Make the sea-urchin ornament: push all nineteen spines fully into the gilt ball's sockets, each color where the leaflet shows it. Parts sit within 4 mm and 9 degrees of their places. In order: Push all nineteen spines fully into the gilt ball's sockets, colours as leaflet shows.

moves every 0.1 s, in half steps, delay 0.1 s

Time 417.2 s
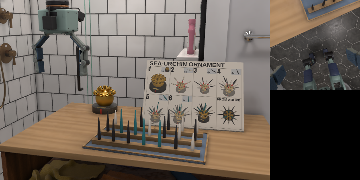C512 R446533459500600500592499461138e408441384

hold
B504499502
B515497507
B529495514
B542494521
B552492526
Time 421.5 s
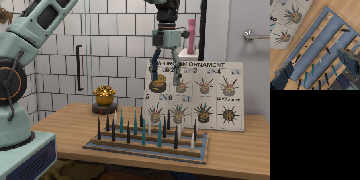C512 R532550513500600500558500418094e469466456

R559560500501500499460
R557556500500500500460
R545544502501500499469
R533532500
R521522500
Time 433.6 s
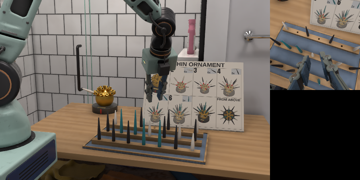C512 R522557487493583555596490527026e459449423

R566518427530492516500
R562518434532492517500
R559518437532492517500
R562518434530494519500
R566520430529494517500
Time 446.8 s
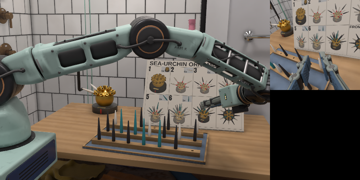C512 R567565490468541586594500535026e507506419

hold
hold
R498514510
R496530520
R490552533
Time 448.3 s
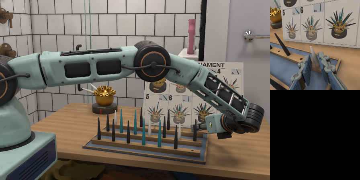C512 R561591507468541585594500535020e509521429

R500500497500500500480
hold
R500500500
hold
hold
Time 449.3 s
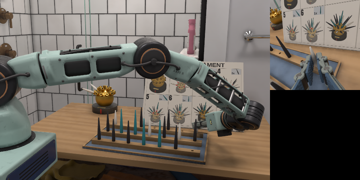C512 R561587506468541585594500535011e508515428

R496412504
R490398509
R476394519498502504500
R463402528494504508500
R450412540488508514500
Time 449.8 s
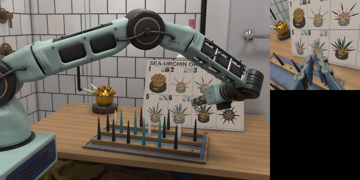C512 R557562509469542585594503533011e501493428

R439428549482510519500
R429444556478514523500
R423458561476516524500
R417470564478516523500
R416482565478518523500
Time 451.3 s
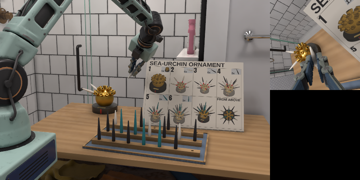C512 R497547565477572565575556464011e459464461

R474540596481528517500
R484546598482528516500
R488550597487524512500
R491552592491518508500
R490550579496512504500
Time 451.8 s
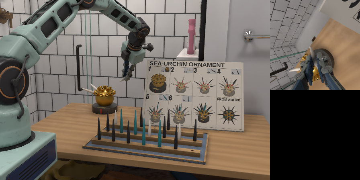C512 R491559591480580556556556439011e457485483

R491548562
R492540542
R496530525
R498514513
R500504503
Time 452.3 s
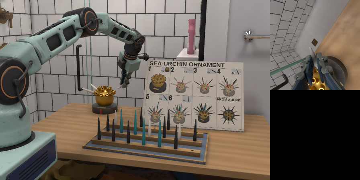C512 R488570604481581556553556436011e457499490

hold
hold
R494504500499500501500
R487508498
R487510498499498501500
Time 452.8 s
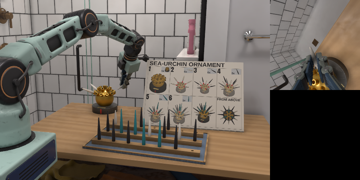C512 R488570604481581556552556436011e457499490

R490506498
R493506498
R490504498
R488506495
R485508495
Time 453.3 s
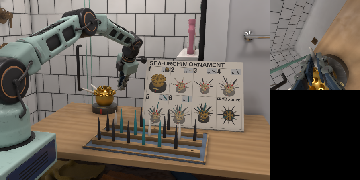C512 R485572603481581556553556436011e456497490

R479512495
R475516493
R475518493
hold
hold
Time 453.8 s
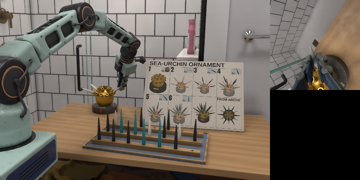C512 R485572603483580558552557437011e454494489

R485512498
R492506500
R500502503
R507496505
R507496505
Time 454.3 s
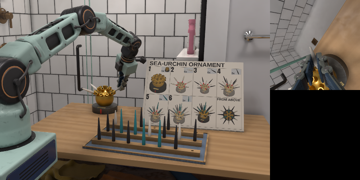C512 R485572603480581555553556436011e456498490

hold
hold
hold
R500500503
R498502504
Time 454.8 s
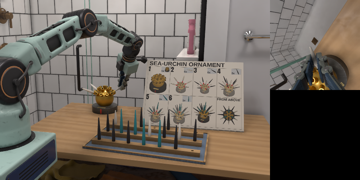C512 R486571604480581555553556436011e457499490

R496502501500498500500
R496502498
R496502498
R494504500
R493504498
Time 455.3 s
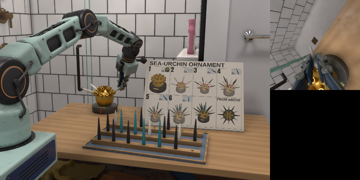C512 R485572604480581555553556437011e456499491

R493504498
R496502498
hold
hold
R496502498
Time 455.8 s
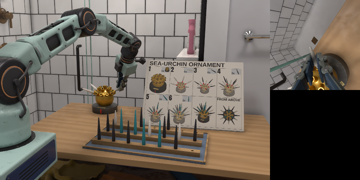C512 R484573603480581555553556437011e456498490

R492506497
R489506497
R492504497
R494502497
R497502500
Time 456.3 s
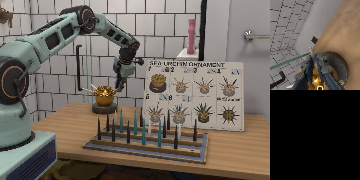C512 R482574603480581555553556437011e455496490

hold
hold
R499500499500500500510
R499500499500500500509
R500500500
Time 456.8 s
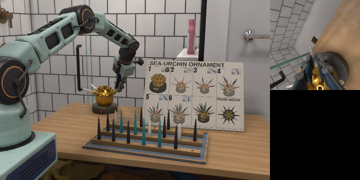C512 R481574603480581555553556437019e454496490

hold
R501498499
R505486490
R510470481500502500506
R513452470
R516440458e493444471
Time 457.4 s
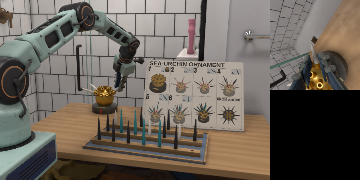C512 R483570600480581556553556436026e454489487

R524432440499498499500e492434464
R531430427497496494500e493428453
R538440414495496488500
R543456405492494485500
R546472399491492484500
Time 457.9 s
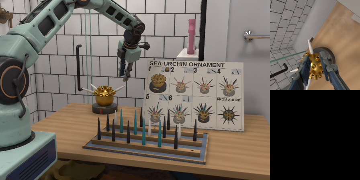C512 R491553581484583554557552437026e452471474

R549484396490492482500
R552494394490492482500
R552502397490492482500
R554510395488490481500
R549514396487490482500
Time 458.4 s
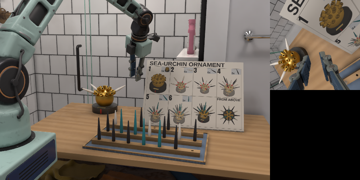C512 R505551553495588547569537438026e451459461

R551516398488492484500
R551518398488492484500
R549520399488492484500
R548522398488492484500
R549522396487492482500
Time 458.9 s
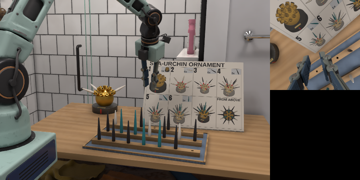C512 R519555526506592538579519442026e451454451

R549522399488492484500
R549522399488492484500
R549524399489492485500
R543520410492494491500
R535516425496498496500
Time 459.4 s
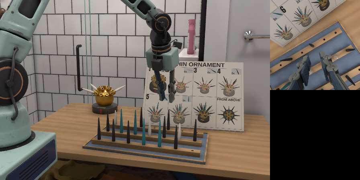C512 R532562499517594531585502447026e454451444

R527512446497500497500
R519510461e507502499
R510506481
hold
hold
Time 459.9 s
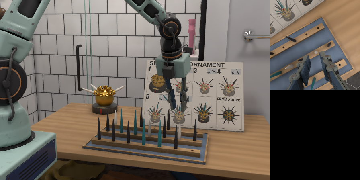C512 R538564488518594530585500448026e456452442

R500514503
R503532506
R504552510499502501500
R505566512
R507574510
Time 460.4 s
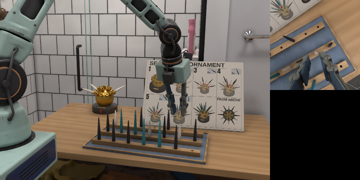C512 R538572489518594529585501447026e461456446

R505570509
R504560507
R504548507500500500494
R504534504
R503524503
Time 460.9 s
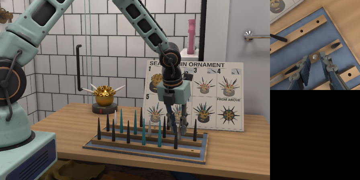C512 R540589492517594529585501447022e469463449

R501512501
hold
hold
R499498499500500500480
hold
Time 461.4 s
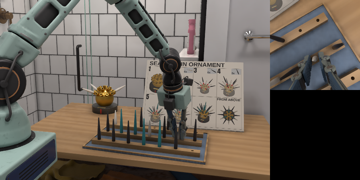C512 R540591492517594529585501447020e470463450

R500500500
hold
hold
hold
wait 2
R500486500
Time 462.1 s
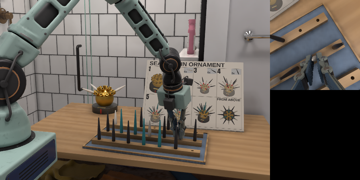C512 R540591492517594529585501447011e470463450

R500468500
R500448500
R498432504
R490418519501502501500
R480412537504504504500
